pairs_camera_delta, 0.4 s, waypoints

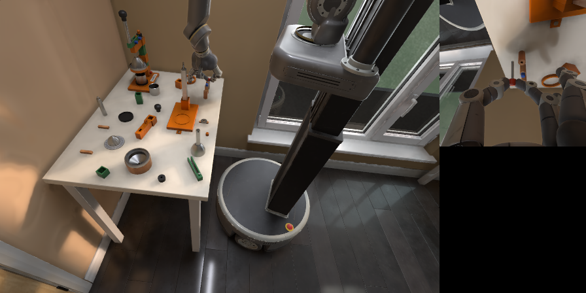R -53 -340 1027, 11 30 95, -95 -23 18, 7, tips 0 -17 174, 30 95 176, 0 14 176, -30 102 174. Base. Camera 1426, 8 -67 -74

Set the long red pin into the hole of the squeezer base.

position x=-2 y=+27 z=-7 rotation rx=-17.8 ry=+4.0 rz=+15.6 grip=-7 thumb thumb_x=+0 thumb_y=+29 thumb_z=-15 index index_x=+0 index_y=+0 index_z=+0 middle middle_x=+0 middle_y=-44 middle_z=-28 ring ring_x=+0 ring_y=+7 ring_z=-5 | base forward=+0 left=+0 turn_left=+0.0
